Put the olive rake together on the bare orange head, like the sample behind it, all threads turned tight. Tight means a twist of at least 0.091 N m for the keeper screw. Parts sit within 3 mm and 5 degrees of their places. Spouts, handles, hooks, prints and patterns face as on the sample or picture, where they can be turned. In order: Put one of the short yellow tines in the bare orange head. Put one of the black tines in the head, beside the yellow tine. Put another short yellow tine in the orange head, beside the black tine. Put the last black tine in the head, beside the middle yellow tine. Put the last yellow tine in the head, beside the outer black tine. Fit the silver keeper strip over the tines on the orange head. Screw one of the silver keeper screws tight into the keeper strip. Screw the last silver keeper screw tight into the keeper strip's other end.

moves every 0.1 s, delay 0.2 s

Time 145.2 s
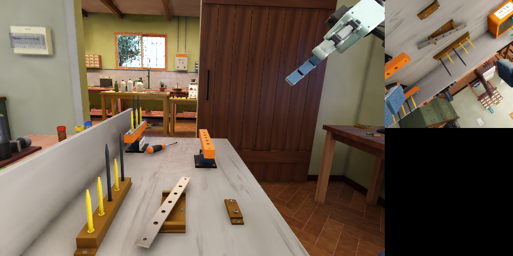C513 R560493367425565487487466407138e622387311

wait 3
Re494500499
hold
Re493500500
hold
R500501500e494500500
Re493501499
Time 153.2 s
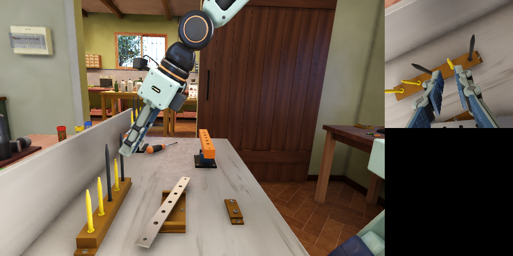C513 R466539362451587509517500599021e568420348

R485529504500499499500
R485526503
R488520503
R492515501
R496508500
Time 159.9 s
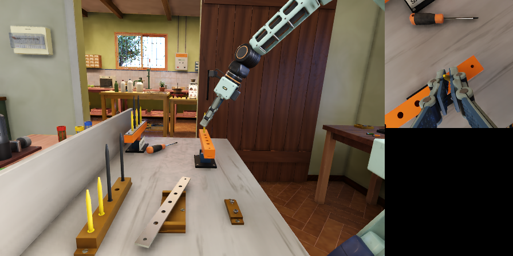C513 R515539446454587515532501595006e603424393

R500500500
R503497499
R507492498
R514485495500499500500
R521479489e522485486
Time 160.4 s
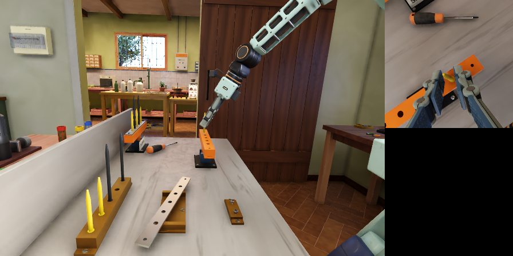C513 R516539446454587515532501595019e604424392

R519480477500498500503
R507488461
R490497453500498499500
R475502456
R466504461500499500500
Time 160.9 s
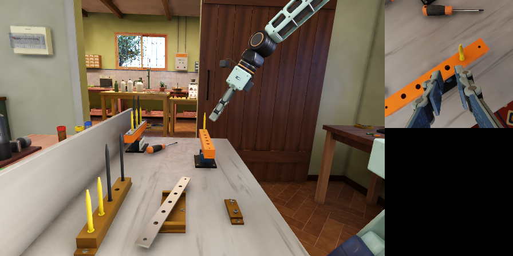C513 R523530433453587514530501595022e612416383

R462504463500499500500
R462503463500498500500
R461503464
R461503464500499500500
R460504463500499500500
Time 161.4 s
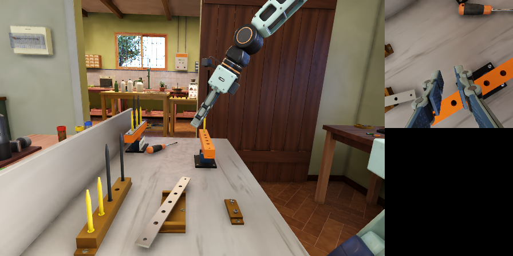C513 R505532412453587513528500596022e599413373

R461503464500498500500
R461503464
R461503465
R461504464500499501500
R463503465500498501500
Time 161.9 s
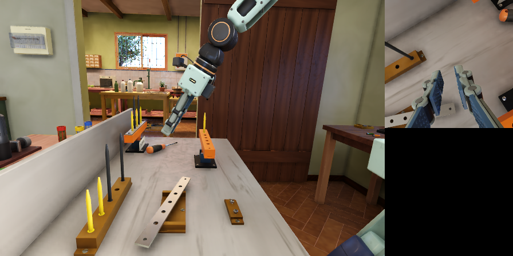C513 R484534393454588513526500597022e583415364

R467503468
R473502475500499500500
R481502482
R489501490
hold
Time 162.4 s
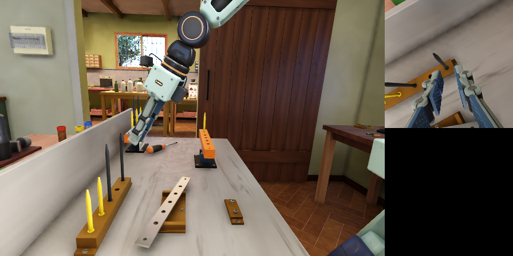C513 R466536376453588512523499597022e569420354

hold
hold
R497505501
R494510501
R491516502
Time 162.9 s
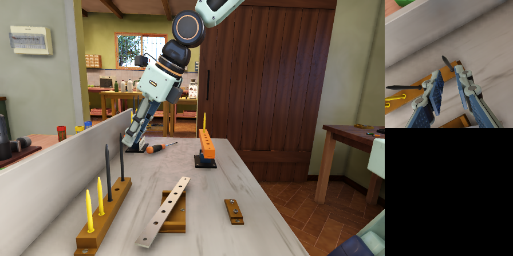C513 R465536374453587512523499597022e567421353

R489519503
R489522504
R489521504
R491517503
R493511502
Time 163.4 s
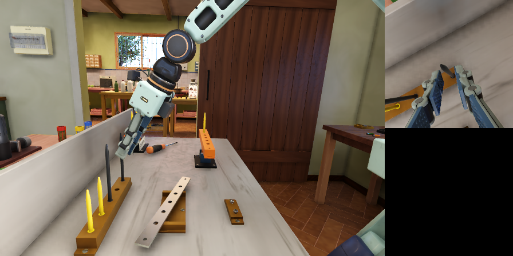C513 R459546376453588512523499597022e560428354

R497506500
R499502500
hold
R500500500500500501478
hold
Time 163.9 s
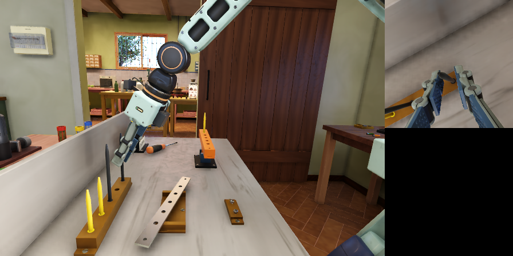C513 R457550376453588512523499597022e556432355

hold
hold
hold
hold
hold
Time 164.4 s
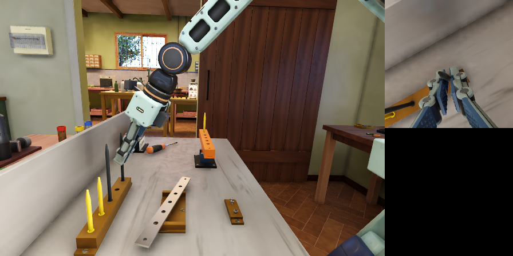C513 R457550376452587512523500597007e557432355

hold
hold
hold
R500493500
R500486500
R501479501
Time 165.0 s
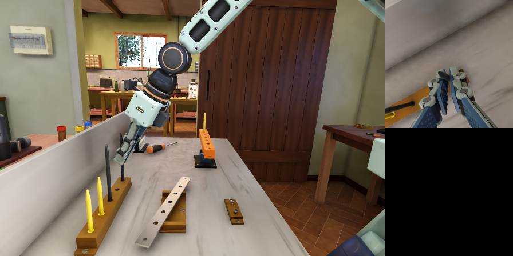C513 R457550376452587512523500597006e557432355

R503475503
R513476514
R524480525500501499500
R532484532500502500500
R535487535
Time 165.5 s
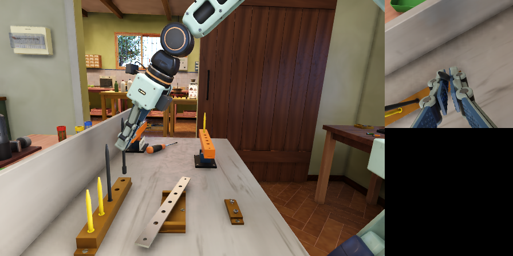C513 R459539379452587512524499597006e563426356

R536489536500501500500
R536490536500502499500
R536490536
R535489535500501500500
R535489537500502500500
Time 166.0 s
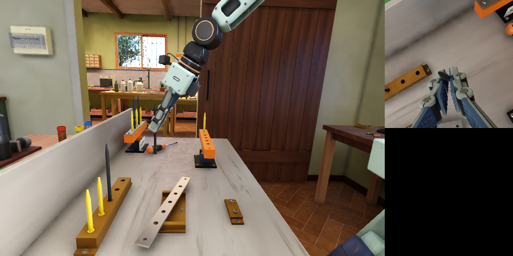C513 R477532398453587514527499596006e578418365

R536489536
R536489536500501500500
R536490536500501500500
R535490536500502500500
R535490535
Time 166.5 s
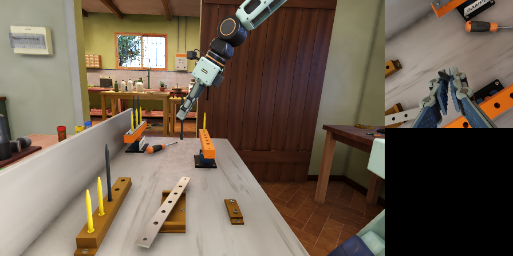C513 R496526417453587515529500596006e593414372

R532492532500502500500
R527496528e518502510
R517504518
R508511508
R502509502
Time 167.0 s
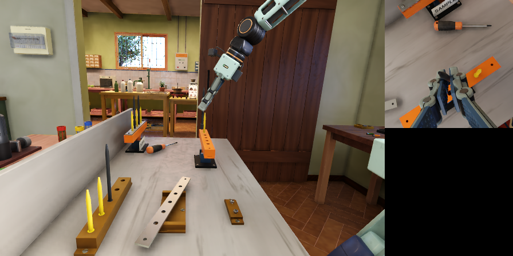C513 R514522435453587516532500595006e605414378

hold
R500500500
hold
hold
R500502500
R500504500
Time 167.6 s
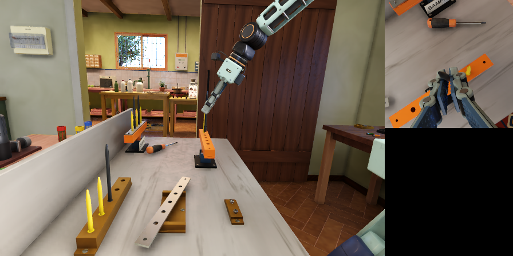C513 R516525437453587516532500595006e606415380

R499505500
R499505500499500499500
R500505500
R500505501
R500505500
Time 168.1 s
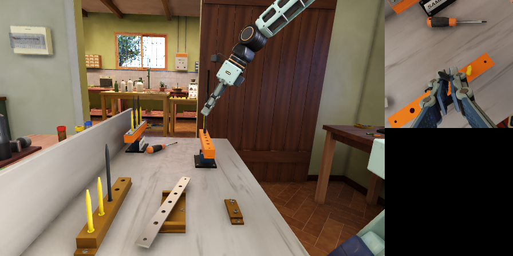C513 R515527437453587515532501595006e605416381

R500505499
R500505499
R500505500
R500505500
R500505500
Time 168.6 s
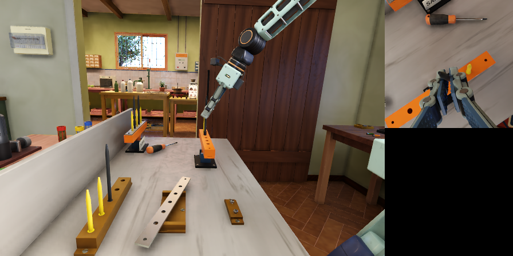C513 R515529437454587515532501595006e605417382

R500505500
R500505500
R500505500
R500504500
R500503500
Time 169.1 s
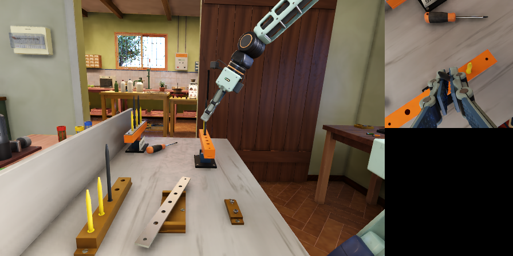C513 R515532437454587515532501595006e604418384

hold
hold
R500501500500500500513
hold
hold
hold
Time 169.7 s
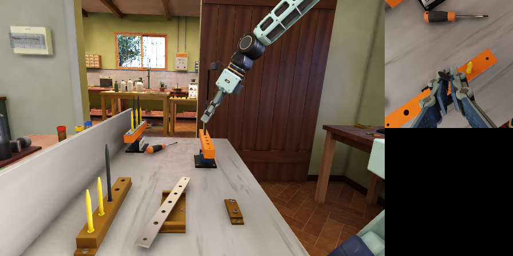C513 R515533437454587515532501595006e604418384

hold
hold
R502497500
R507493499
R514486495500499500500
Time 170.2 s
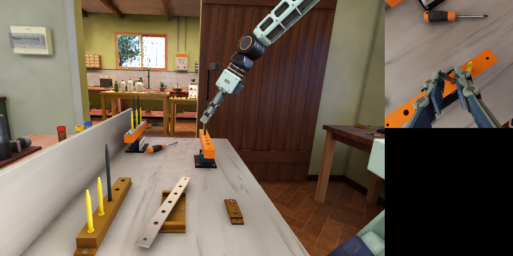C513 R515533437454587515532501595019e604418384

R521479489500497500500
R519480478500496500500
R509489463500496500500
R495498454500496499503
R483504453500497499503
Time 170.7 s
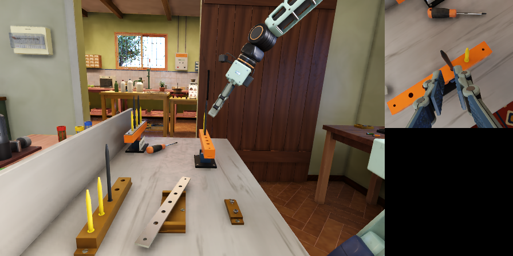C513 R523525432453587514529500596019e612413377

R475508456499497499500
R471509458499496500500
R469509459499496500500
R469508460500496500500
R469508460500496500500
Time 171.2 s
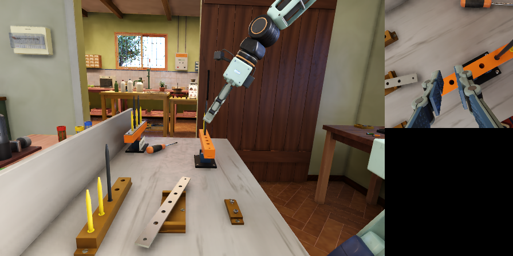C513 R514527408453588511522500597022e607409367

R469509459500497500500
R469509459500497500500
R469509458500496500500
R469509459500496500500
R469508460500496500500
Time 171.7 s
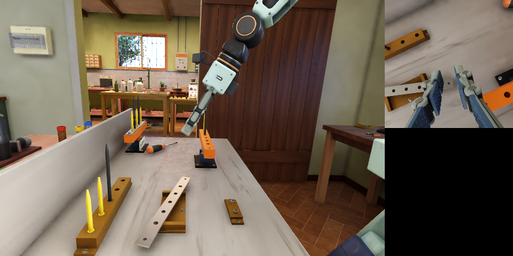C513 R498532386453588508516500599022e593410361

R469509458500496500500
R469509459500497500500
R470509459500497500500
R470509459500496501500
R471508461500496501500
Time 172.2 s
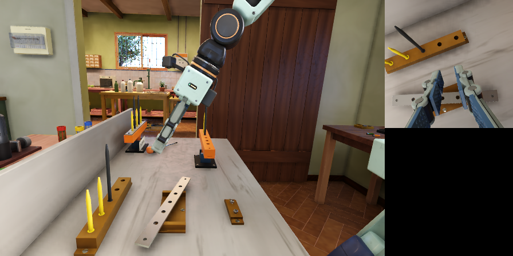C513 R482537364453588505509499600022e578414352

R474507465500497501500
R478506471500498500500
R485504480499498500500
R492502489
hold
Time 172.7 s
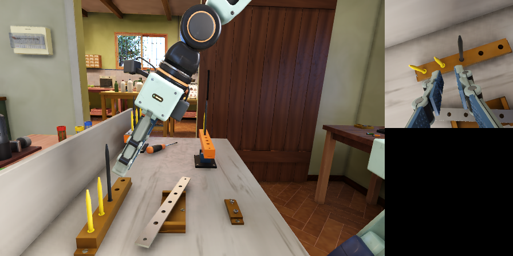C513 R467541344453588503503499600022e566420341

R499500499
hold
hold
R498504500
R495510500
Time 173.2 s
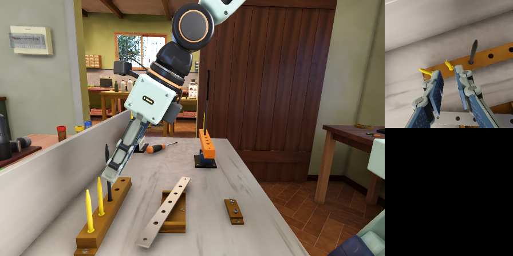C513 R465542341452588502502500600022e565422341

R491517500
R489520501
R488521501
R488520501
R490517500
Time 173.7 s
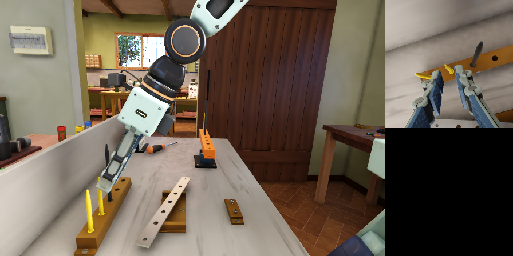C513 R462548341453588501502500600022e560426341

R494512500
R497506500501500501500
hold
R500500500500500500500
R500499500500500500478
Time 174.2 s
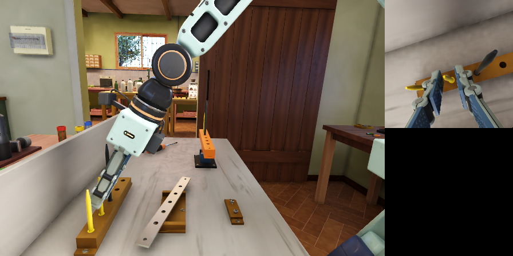C513 R457556341452588502502499600022e554432340

R500500500
hold
hold
hold
hold
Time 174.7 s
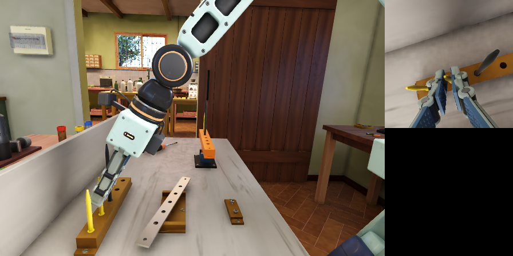C513 R457556341452588502502499600007e554432340

hold
hold
hold
hold
R500493500
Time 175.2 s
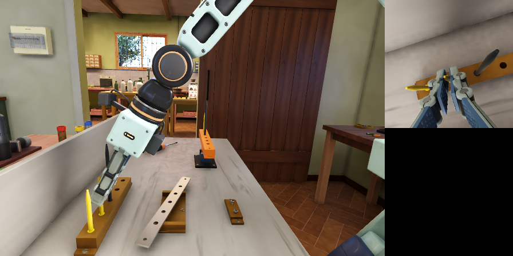C513 R457556341452588502502499600006e554432340

R500486500
R501478500
R504474500500501500500
R518473502500503499500
R530475506500504499500
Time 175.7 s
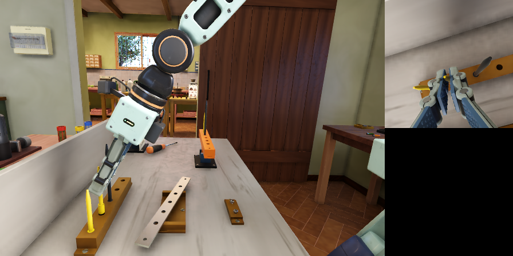C513 R458549341452588502502499600006e556429340

R533481520500504500500
R531488535500504500500
R528493544499504499500
R526493545500504499500
R526493545500504500500
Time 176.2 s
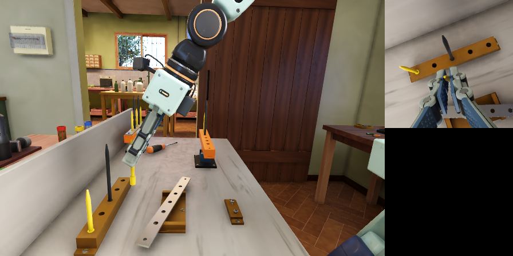C513 R473539352452588505510499600006e570418342

R526493544500504500500
R526493545500504500500
R526493544500504499500
R526492544500504499500
R526492545500504500500
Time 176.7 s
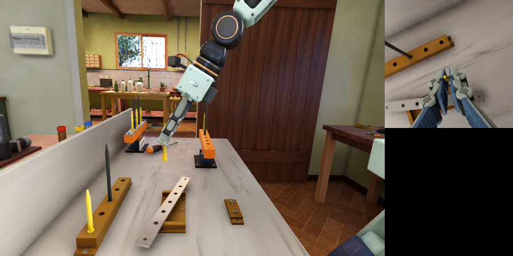C513 R486535376453588509517500599006e581413355

R526493545500504500500
R526493544500504500500
R526492544500504500500
R527492545501504500500
R526493545501504500500
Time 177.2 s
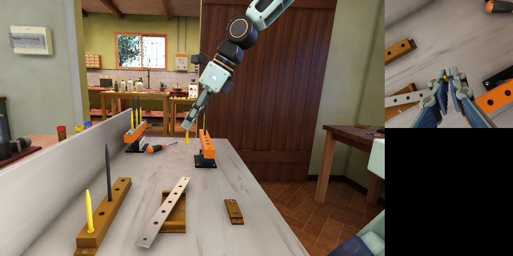C513 R500531400454588511524500597006e593411365

R525493544500504500500e519502517
R524496540500503500500
R521499535501503500500
R513506522
R505511510500501500500
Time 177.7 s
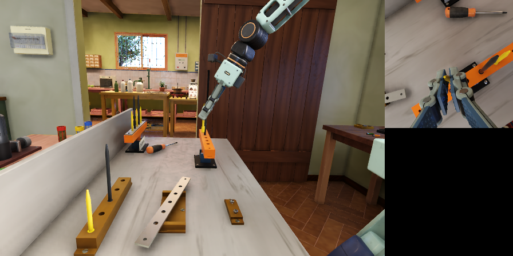C513 R513527424454588515531500595006e603412373

R501509503
hold
hold
hold
hold
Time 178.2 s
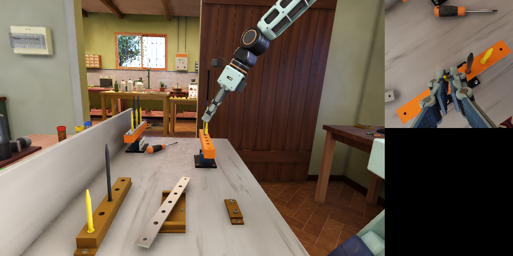C513 R516531428454588515532500595006e604414377

R500502500
R500504500
R499506499
R500506499
R500506500
R500506500
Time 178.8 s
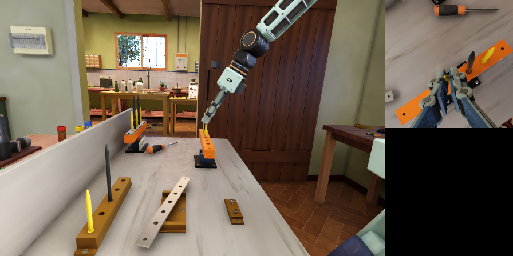C513 R515533428454588515532500595006e604414378

R500506500
R500506500
R500506500
R500505500
R500505500
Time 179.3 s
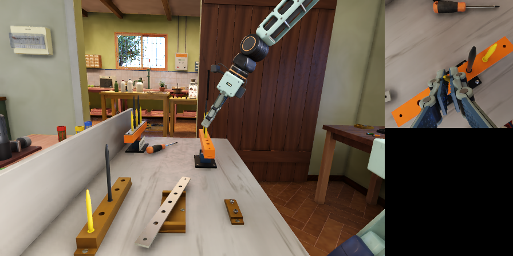C513 R516536428454588515532500595006e603416380

R500506500
R500506500
R500505500
hold
hold
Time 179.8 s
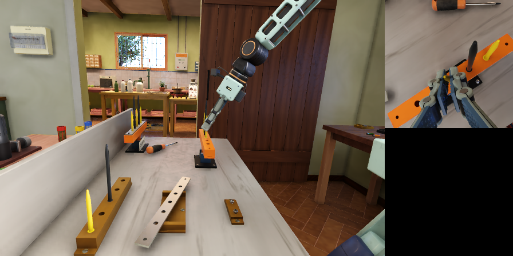C513 R516539428454588515532500595006e602417381

R500501500500500500513
hold
hold
hold
R500499500
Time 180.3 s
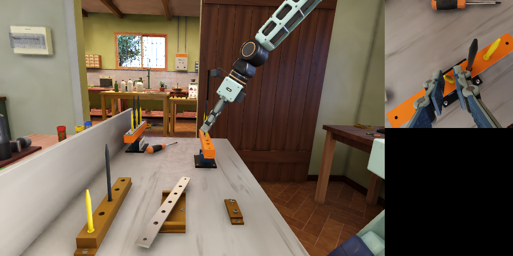C513 R516539428454588515532500595019e602417382

R505495499
R511489497500499500500
R518481491500498500500
R521477482500497500503
R513483467500497499500
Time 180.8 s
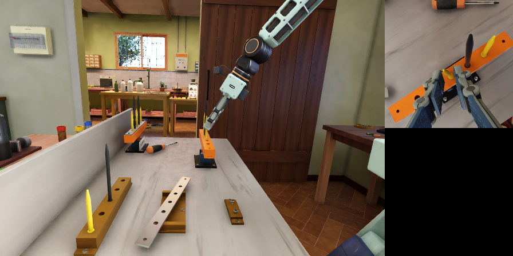C513 R519536427454588515531500595019e604415380

R499494455500497499500
R481501452499496500500
R470503457499496500500
R463504461499496499500
R461503461500497499500
